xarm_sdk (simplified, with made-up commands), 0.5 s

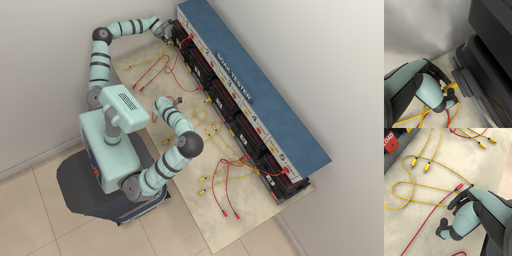R 423 35 101, 38 50 -78, -9 -82 -57, 12, tips 14 22 90, 14 57 91, 5 36 62. L 620 505 53, 39 -52 -76, 3 -82 57, 2, tips 13 -27 91, 15 -46 93, 6 -37 53. Base. Camera 207 -456 1265, 20 32 -93, 87 -49 2
right.set_servo_cartesian([423.4, 34.9, 101.4, -143.7, -15.3, -17.3])
right.set_gripper_position(131)
right.move_thumb(13.9, 21.6, 90.0)
right.move_index(14.3, 56.8, 91.4)
right.move_middle(5.4, 36.3, 61.8)
left.set_servo_cartesian([620.5, 504.9, 52.6, 143.2, -17.6, 14.9])
left.set_gripper_position(19)
left.move_thumb(13.5, -26.9, 90.8)
left.move_index(15.4, -45.5, 93.1)
left.move_middle(5.8, -37.2, 53.1)
base.move(0.0, 0.0, 0.0)

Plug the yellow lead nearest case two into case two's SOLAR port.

right.set_servo_cartesian([424.6, 34.5, 100.7, -143.7, -15.1, -17.3])
right.set_gripper_position(135)
right.move_thumb(13.9, 21.5, 90.0)
right.move_index(14.2, 56.7, 91.4)
right.move_middle(5.5, 36.3, 62.0)
left.set_servo_cartesian([627.3, 501.8, 53.5, 143.2, -17.6, 14.7])
left.set_gripper_position(0)
left.move_thumb(17.5, -48.9, 74.8)
left.move_index(21.4, -21.5, 71.1)
left.move_middle(5.8, -36.8, 53.4)
base.move(0.1, 0.0, 0.0)
